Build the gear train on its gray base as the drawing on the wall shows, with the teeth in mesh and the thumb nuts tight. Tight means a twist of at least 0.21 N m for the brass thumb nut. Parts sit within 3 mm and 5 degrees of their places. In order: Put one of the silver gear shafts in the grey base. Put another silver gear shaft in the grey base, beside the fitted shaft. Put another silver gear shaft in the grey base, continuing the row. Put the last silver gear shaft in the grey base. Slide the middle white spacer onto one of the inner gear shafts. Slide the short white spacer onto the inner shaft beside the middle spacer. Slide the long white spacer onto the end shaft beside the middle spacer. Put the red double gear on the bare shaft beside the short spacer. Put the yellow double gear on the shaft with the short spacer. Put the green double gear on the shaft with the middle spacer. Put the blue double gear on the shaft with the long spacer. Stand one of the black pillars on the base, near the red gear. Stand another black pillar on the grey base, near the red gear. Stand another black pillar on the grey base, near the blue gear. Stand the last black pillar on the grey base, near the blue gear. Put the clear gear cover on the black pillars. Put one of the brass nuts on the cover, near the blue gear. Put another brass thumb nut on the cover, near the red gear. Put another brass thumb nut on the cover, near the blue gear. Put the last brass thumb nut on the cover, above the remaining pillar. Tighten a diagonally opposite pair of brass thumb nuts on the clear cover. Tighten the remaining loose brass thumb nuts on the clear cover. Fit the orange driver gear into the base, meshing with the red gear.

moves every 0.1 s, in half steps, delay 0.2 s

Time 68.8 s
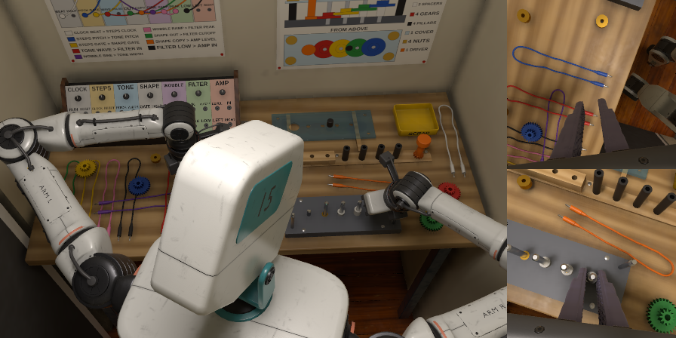C555 R562782412491591540598500522017e612703328 L454758408500600500546500411022e380691396

hold
R500496500
R500480500
R500462500
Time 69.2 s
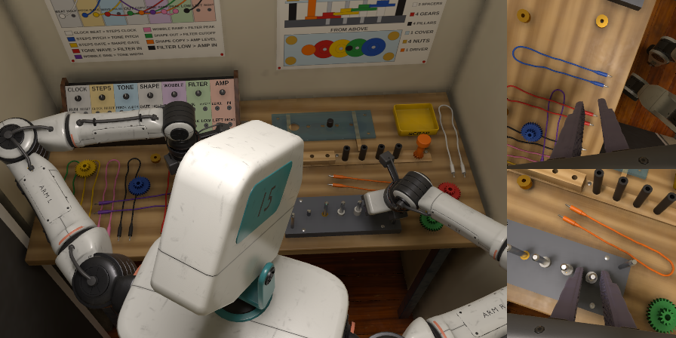C555 R562782412491591540598500522028e612703328 L454758408500600500546500411022e380691396

R500444500499502499500e497472497
R504434501499504499500e497466494
R527448509496510499500
R553468517490518499517
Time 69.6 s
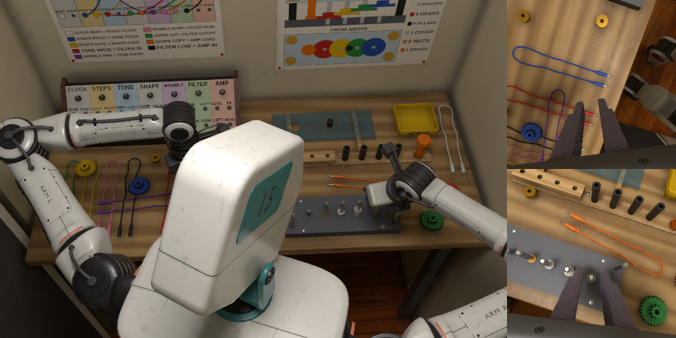C555 R562770413492592539598500520028e612698326 L454758408500600500546500411022e380691396

R569488520484524499500
R574502523483528498500
R574508523484530499500
R573508522484530499500
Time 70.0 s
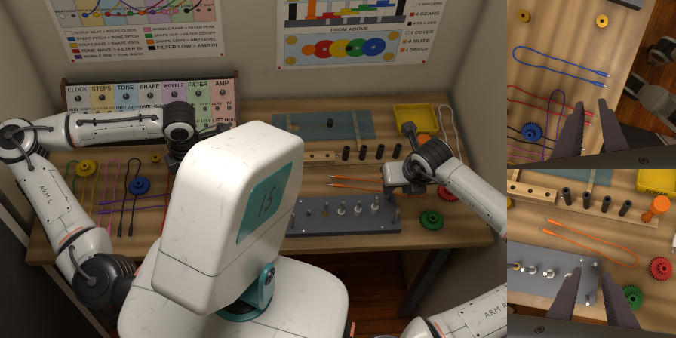C555 R576767417499595531600500503045e611696329 L454758408500600500546500411022e380691396

R571506520484530499500
R569506520484530502500
R566510521486530503500
R566514521486530503500
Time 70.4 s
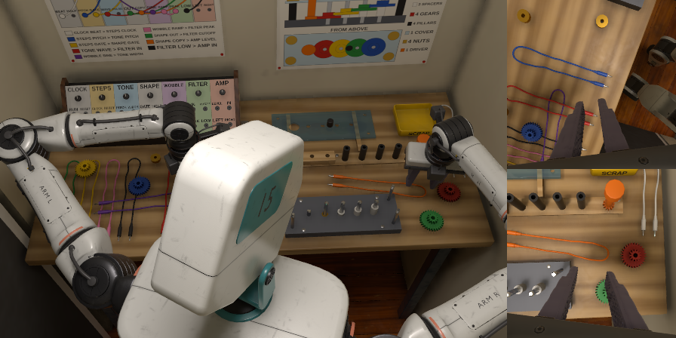C555 R592768421503598518598501480045e607696336 L454758408500600500546500411022e380691396

R569518520486530503500
R567524522486530503500
R559534519489526503500
R546542515492522503500
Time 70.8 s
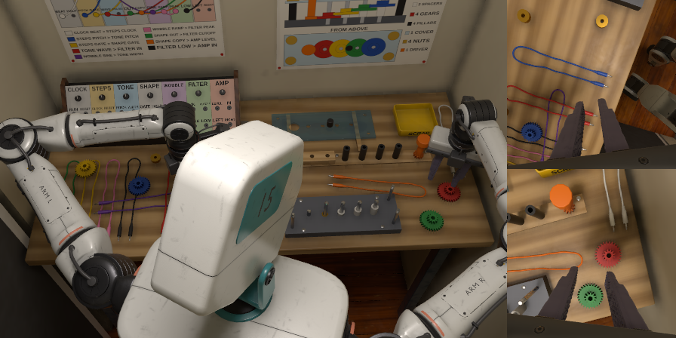C555 R607772426502600506590501457045e601700347 L454758408500600500546500411022e380691396

R527538509493516502500
R510528504496508502500
R503514500499504499500
R503504500
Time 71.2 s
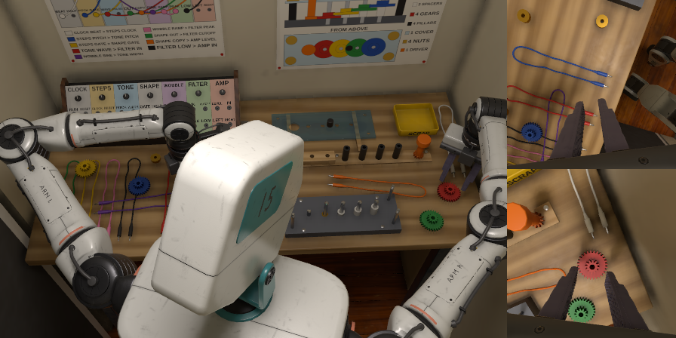C555 R613780428499600499585500447045e593707356 L454758408500600500546500411022e380691396

hold
hold
R500502503500504500500
R500506503500510500500
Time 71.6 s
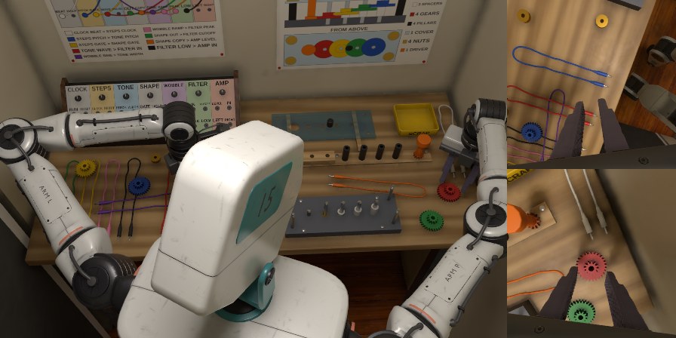C555 R614781428500600499584499446045e593707356 L454758408500600500546500411022e380691396

R500514503500516500500
R501518501500518500500
R500524503500518500500
R500528503500516500500
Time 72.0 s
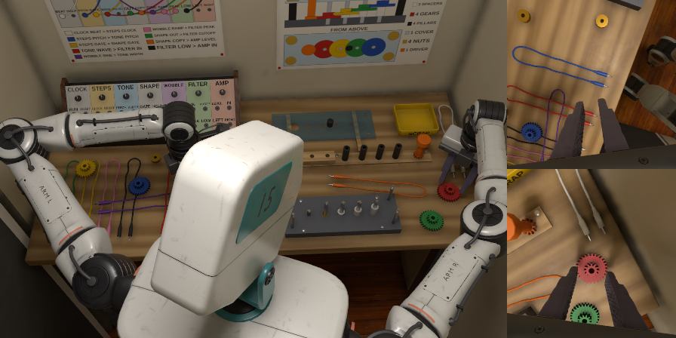C555 R614783428500600499578499437045e592708357 L454758408500600500546500411022e380691396

R501526501
R501520501500502500500
R500510500
hold
